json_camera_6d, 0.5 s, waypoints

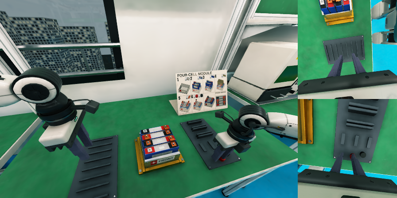R 325 267 460, 1 82 58, 97 -14 18, 33. L -224 182 356, 0 82 58, 23 56 -80, 38. Base. Camera 520, 0 -82 -58
{"right": {"position": [0.325, 0.267, 0.460], "rotation": [-0.229, -0.561, 0.795, 0.973, -0.139, 0.181], "gripper": 0.033}, "left": {"position": [-0.224, 0.182, 0.356], "rotation": [0.973, -0.135, 0.187, 0.231, 0.561, -0.795], "gripper": 0.038}, "base": [0.000, 0.000, 0.000]}

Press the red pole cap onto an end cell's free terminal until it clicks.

{"right": {"position": [0.324, 0.242, 0.442], "rotation": [-0.228, -0.563, 0.794, 0.974, -0.135, 0.184], "gripper": 0.033}, "left": {"position": [-0.224, 0.182, 0.355], "rotation": [0.973, -0.135, 0.187, 0.231, 0.561, -0.795], "gripper": 0.038}, "base": [0.000, 0.000, 0.000]}
